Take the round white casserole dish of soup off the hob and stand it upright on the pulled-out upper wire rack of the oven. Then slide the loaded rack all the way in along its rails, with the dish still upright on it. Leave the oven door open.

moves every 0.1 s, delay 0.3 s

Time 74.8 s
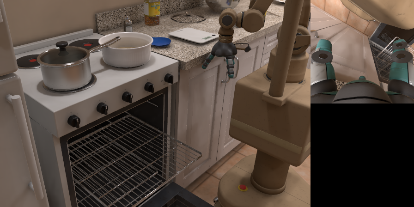C529 R577638582500600500430500428133t500420620i570540620m430540620e634507565

hold
R501498495t500504500i497498500m503498500
R502495488499501500500t500507500i494496500m506496500
R503487481498502501500t500510500i491495500m509495500
R502475476497504502500t500511499i491495499m509495499
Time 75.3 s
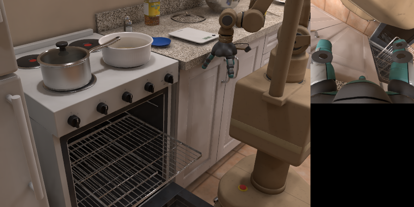C529 R577638582500600500430500428133t500420620i569540620m431540620e634507565

R501463473496505503500t500511499i491495499m509495499
R498454473496506504500t500511499i491495499m509495499
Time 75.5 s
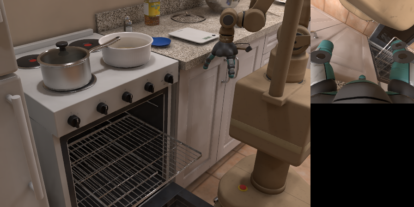C529 R577636579500600499429500429130t500425620i565538620m435538620e636507564

R494450474495507504500t500511500i491495500m509495500
R490448475495508505500t500511500i490494500m510494500
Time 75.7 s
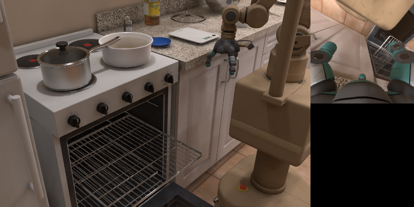C529 R577630573499600497427497431117t500431620i559534620m440534620e646507562

R483450477495510506500t500512500i489494500m511494500
R476452481495511506500t500512500i490494500m510494500
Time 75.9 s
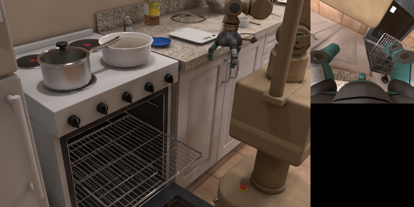C529 R576620568496600495424494435105t500438619i555532619m445532619e662509560

R466458486495512506500t500511500i490494500m510494500
R457465491496513507500t500504500i495497500m505497500
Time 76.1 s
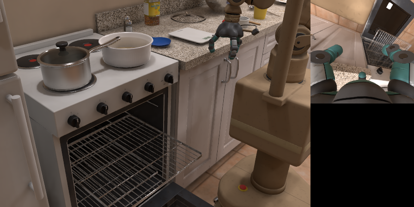C529 R574609563492599492421489440093t500444619i550529620m450529620e674513560

R450472497497514507500t500512497i484491495m516491495
R446479503497514506500t500502500i499499500m501499500
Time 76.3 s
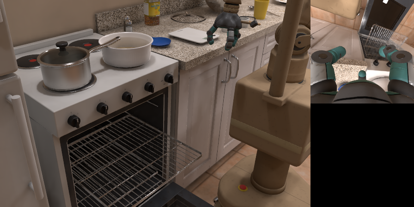C529 R569600559488599490417484447080t500451619i544525620m456525620e678515562

R444486507498514505500t500502500i497498500m503498500
R443491509499513505500t500497502i503502502m497502502
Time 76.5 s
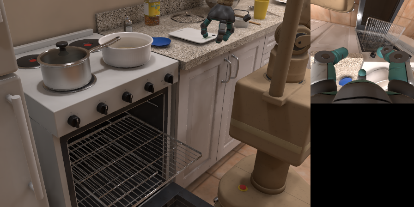C529 R559593557482598489413479456072t500454619i540523620m460523620e675513563

R442495510500513504500t500498501
R442497511500513504500
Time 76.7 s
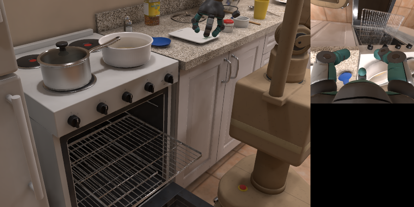C529 R548589558478597489410475465060t500459618i535520618m465520618e667511563

R442498510500514504500
R443499510500514504500
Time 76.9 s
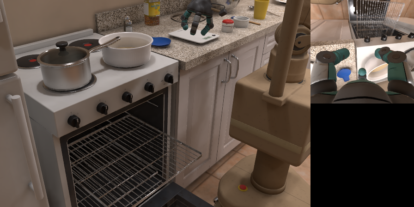C529 R537588560474596491408472473064t500457619i537521619m463521619e658508563

R445501510500513503500
R450502510501511503500
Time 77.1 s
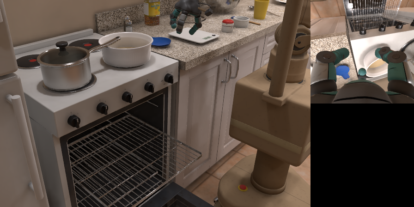C529 R525587562471596493406471482065t500456620i537521620m463521620e647507563

R461502508501509503500
R473501506500506502500
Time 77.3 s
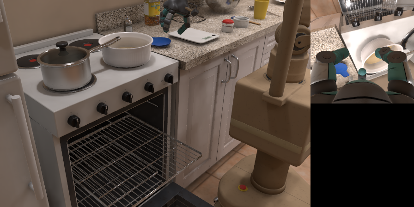C529 R513587564469595496405469492065t500456620i537521620m463521620e637507563

R485501504500504501500
hold
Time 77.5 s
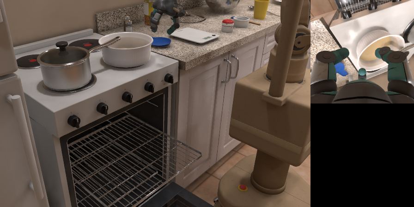C529 R503587566467594499406467499065t500456620i537521620m463521620e627507563

hold
hold
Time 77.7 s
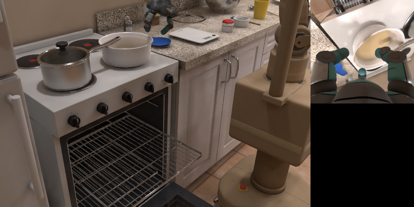C529 R499588567466594500406466502065t500456620i537521620m463521620e622508564

hold
R499505500t500502500i498499500m502499500
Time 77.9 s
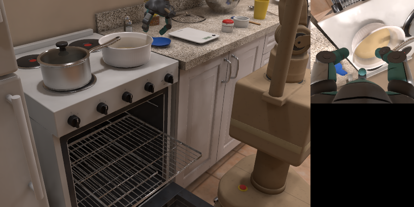C529 R498588568466594501406466503065t500456620i537521620m463521620e620509564

R498512500t500505500i495497500m505497500
R496521500t500505500
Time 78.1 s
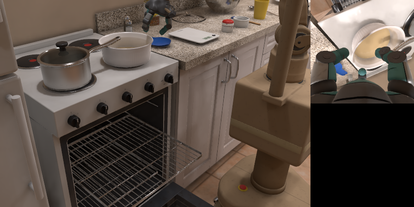C529 R498588568466594501406466503065t500456620i537521620m463521620e621509564

R495528501t500505500i495497500m505497500
R494531501t500505500i495497500m505497500
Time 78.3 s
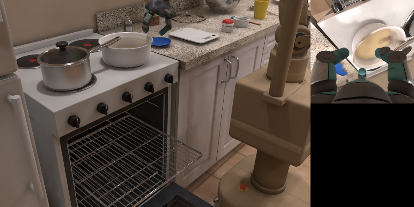C529 R498589568466594501406466503064t500457620i537521620m463521620e620509564

R495531501t500505500i495497500m505497500
R496528500t500505500i495497500m505497500
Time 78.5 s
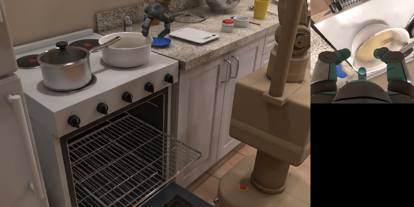C529 R497594568466594501406466503057t500461620i534519620m466519620e618509564

R498524500t500505500i495497500m505497500
R498519500t500505500i495497500m505497500
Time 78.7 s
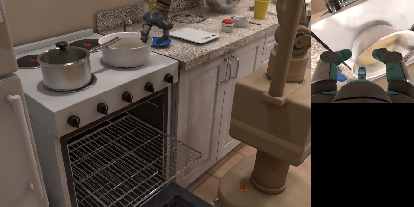C529 R495601568466594501406466503052t500463620i531518620m469518620e614510564

R499514500t500505500i495497500m505497500
R499508500t500505500i495497500m505497500
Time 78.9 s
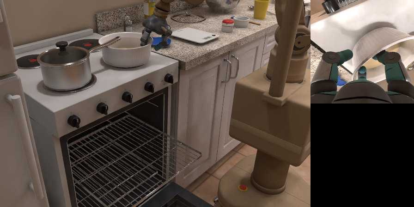C529 R495607568466594501406466503046t500466620i529517620m471517620e611511564

Rt500505500i495497500m505497500
Rt500506500i494497500m505497500
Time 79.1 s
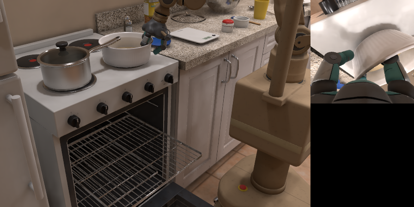C529 R494611568466594501406466503040t500469620i526515620m474515620e608512564

Rt500506500i494497499m506497500
Rt500506499i493496502m507496502
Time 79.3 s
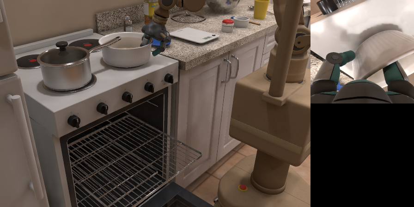C529 R494612568466594501406466504035t500472620i524514620m476514620e607513564

Rt500506500i493496502m507496502
Rt500505499i493496500m507496500
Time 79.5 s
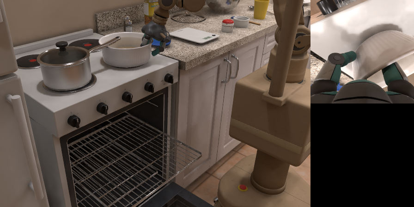C529 R494612568466594501406466504029t500475620i522513621m479512620e607513564

Rt500499500i493496498
Rt500499499i494496497m505497498
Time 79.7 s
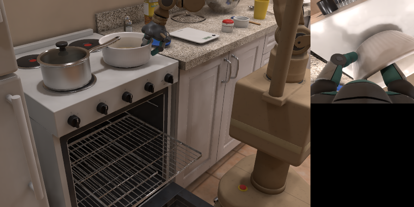C529 R494612568466594501406466504023t500478620i520511622m481511622e607513564

hold
hold
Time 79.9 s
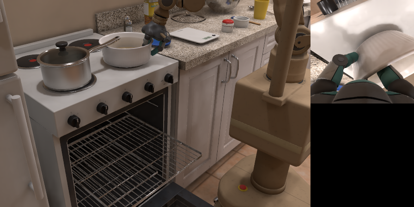C529 R494612568466594501406466504018t500479620i517510623m484509623e607513564

hold
hold
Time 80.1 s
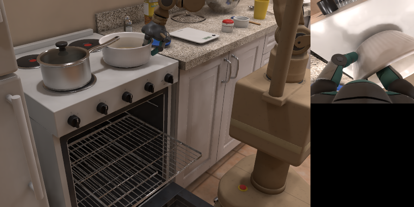C529 R494612568466594501406466504016t500478620i515509622m487508622e606513564

hold
Rt500504498i495497498m504498498
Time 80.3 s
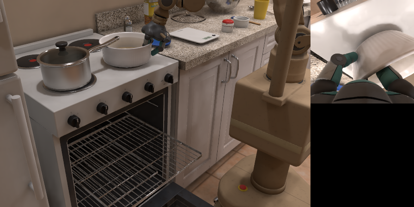C529 R494612568466594501406466504014t500478620i514508622m488507622e606513564

Rt500513492i483490487m517490487
Rt500521484i474485472m526485473
R501499500t500522482i474485468m526485469
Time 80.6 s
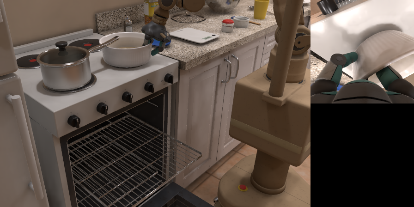C529 R494612568466594501406466503013t500478620i513508622m488507621e606513564

Rt500523482i475485470m524486470
Ri474485471
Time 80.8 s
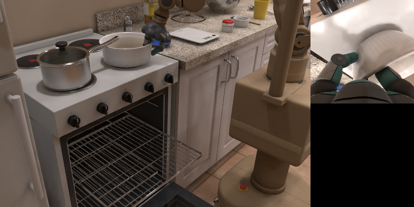C529 R494612568466594501406466504005t500479619i509505619m493504618e606513564

hold
Ri474485470
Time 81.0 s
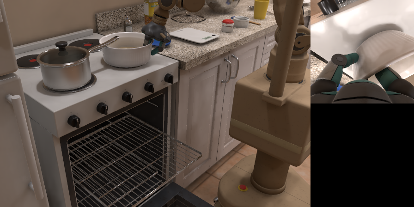C529 R494612568467594501406467504003t500481618i508505618m494503617e606513564

hold
R502498501500499503500i474485469
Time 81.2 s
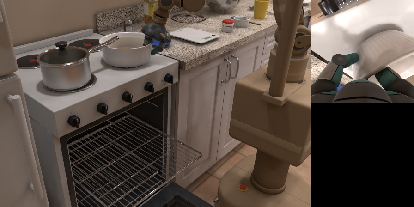C529 R494612568468595501405468504003t500481618i508505619m494503617e606513564

R505497504500499505500
R510495508500499507500
